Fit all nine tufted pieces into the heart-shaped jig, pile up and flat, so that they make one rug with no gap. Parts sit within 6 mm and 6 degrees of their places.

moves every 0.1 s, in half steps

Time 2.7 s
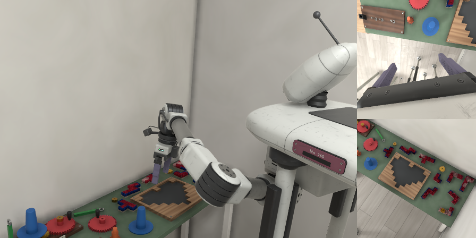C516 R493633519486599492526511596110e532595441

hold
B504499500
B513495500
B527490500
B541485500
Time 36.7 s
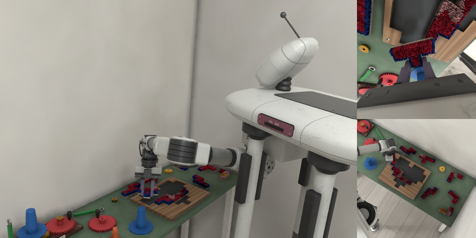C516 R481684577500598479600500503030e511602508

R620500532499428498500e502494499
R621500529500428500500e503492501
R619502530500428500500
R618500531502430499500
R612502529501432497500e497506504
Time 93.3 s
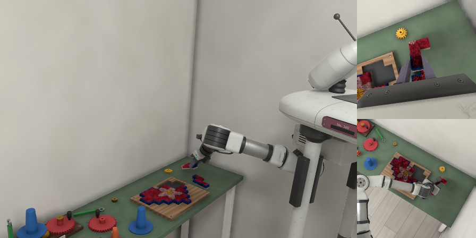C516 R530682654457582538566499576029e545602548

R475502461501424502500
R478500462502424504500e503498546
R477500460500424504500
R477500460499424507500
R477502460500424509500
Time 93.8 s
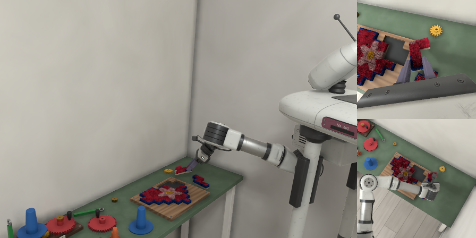C516 R524682644439579503505499600029e545603558

R478502462499424512500
R478502462496424513500e509510561
R478500462494426514500e514506565
R478498462492426515500
R478500462490428516500
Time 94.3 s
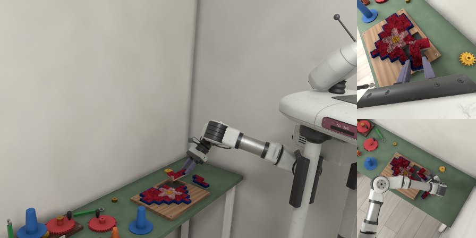C516 R518682634442571460442499582029e548606573

R482504469489438513500e513526554
R487506475489452510500e515512546
R493508486492470506500e516500539
R496512493497486504500e510496524
R497510499e505496509
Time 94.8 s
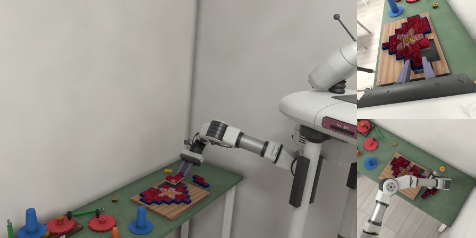C516 R516684630453564439420499560029e551610584

R499510498500500500500
hold
R500504500
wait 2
R500502500
R498504501500502500500
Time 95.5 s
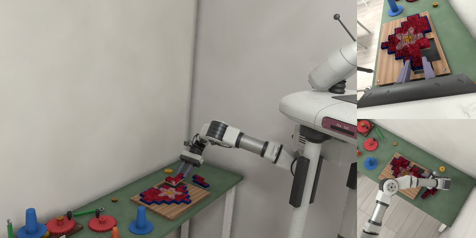C516 R516686630453564439420499560029e551610584

R498510501
R500514500
R500520500
R500524500
R500526500
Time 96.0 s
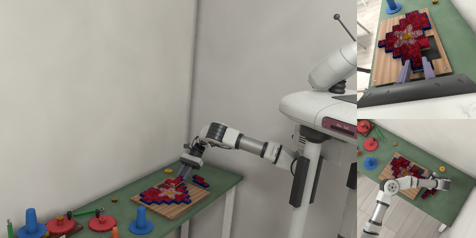C516 R515690630453564440421499561029e551612585

R500524500
R500520500
R500514500
R504508498
R505506497
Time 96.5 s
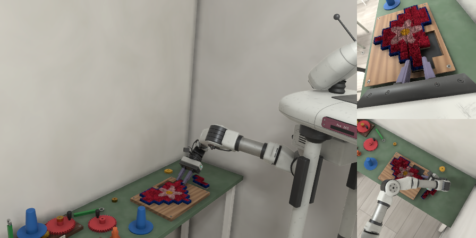C516 R515694630453564440421499561029e551615586

hold
R502500499
hold
hold
R500500500500500500510
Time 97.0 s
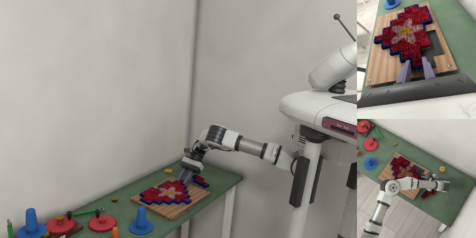C516 R516694630453564440421499561029e551615586

R500500500500500500506
hold
hold
hold
R500496500
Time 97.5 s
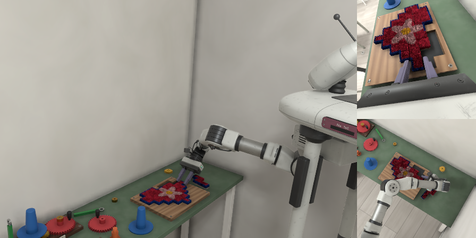C516 R516694630453564440421499561035e551615586

R500488500499500498500
R500474500
R503462501
R518460504504504498500
R539468509505506497540
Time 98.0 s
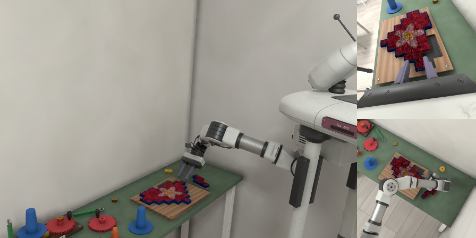C516 R518687630452566441422499562035e551611584

R566484515510510493540
R588500522511512490540
R589510519511512490540
R576516517509510491540
R548516509506506495540
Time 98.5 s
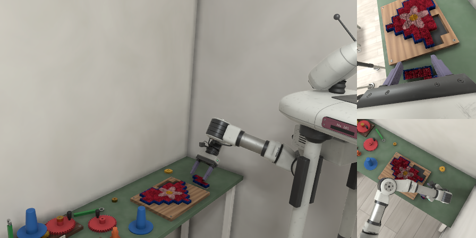C516 R538688634452573452428499570079e551607582

R523514506503502496531
R505510502
hold
hold
hold
R500506500
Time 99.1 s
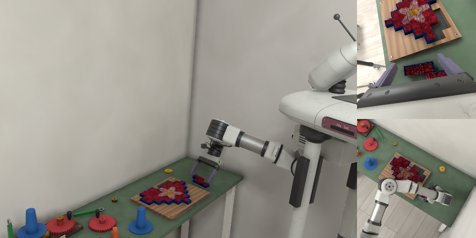C516 R539689635453574452428499570105e551608583

R500514500500502500500
R500524500
R500532500
R501534502
R501530502
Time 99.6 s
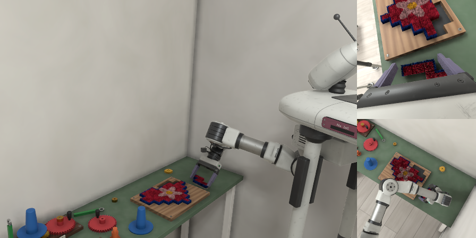C516 R540696635453574453429500570105e551611584

R500520500
R499512498
hold
hold
R500500500500500500482
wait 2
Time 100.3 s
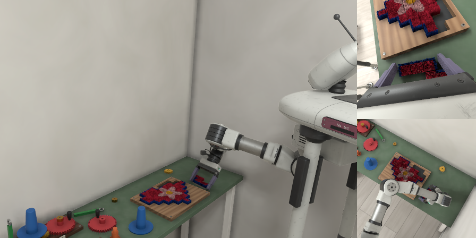C516 R539699635452574453429499570105e551613585

hold
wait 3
R500502500500500500495
hold
hold
R500494500
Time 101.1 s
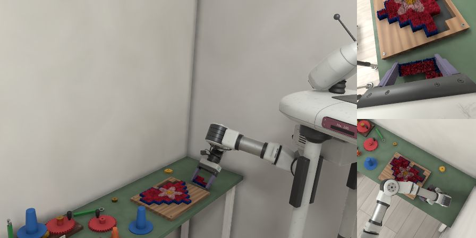C516 R539699635452574453429499570091e551613585

R500484500
R498462501499500498500
R496444500499504498500
R486440498500514500500
R471450497500526500500
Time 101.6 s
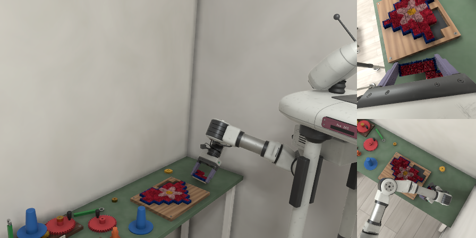C516 R538689635451574454432500573091e551607582

R452470494500542500500
R435488493500556500500
R428498492500564500500e484474422
R424500492500568500500e478498406
R422500493503568501500e480500393
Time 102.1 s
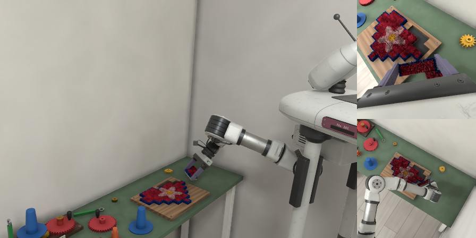C516 R523685633436574482473501596091e547600565

R424502492503570501500e488496391
R424498492503570501500e492510385
R424498492500568500500e495516383
R421500491500566500500e504508399
R427502493501564502500e510496420
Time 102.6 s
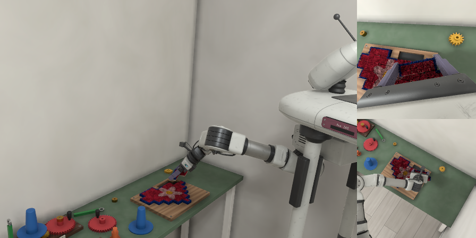C516 R503685631437574521533501595091e546601538

R440506493503554501500
R454508495502540499500
R472512499502524499500
R488516499500512500500
R497516499
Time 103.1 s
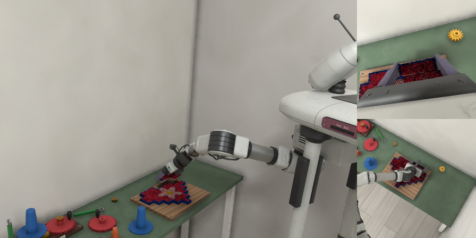C516 R493687630446574541560500580091e547602530

R500512500
R500506500
R500504500
hold
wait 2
R500502500
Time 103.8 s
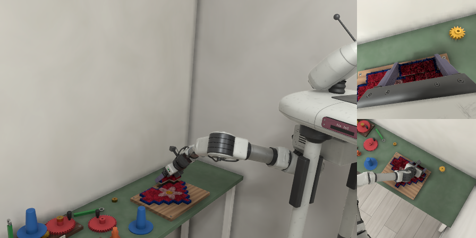C516 R493689630446574540561500580091e546603530

R500508500
R499516498
R500524500
R500524500
R500518500
